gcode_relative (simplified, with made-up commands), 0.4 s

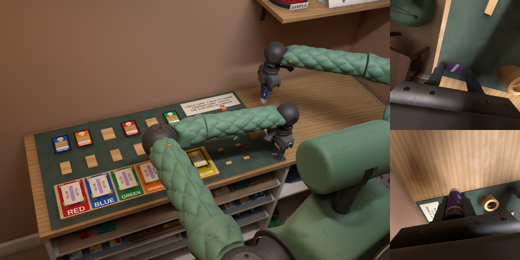R 724 -481 122, 0 0 -100, -98 22 0, 29. L 502 -358 21, 0 0 -100, 99 -13 0, 48. Base. Camera -132 600 1163, 55 -46 -69, -58 -81 7

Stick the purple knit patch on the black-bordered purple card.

T1 G91 G1 X0.0 Y0.0 Z0.0 A0.0 B0.0 C0.0 S21.1
T2 G91 G1 X-0.2 Y-0.2 Z-1.2 A-0.4 B0.2 C0.0 S35.9
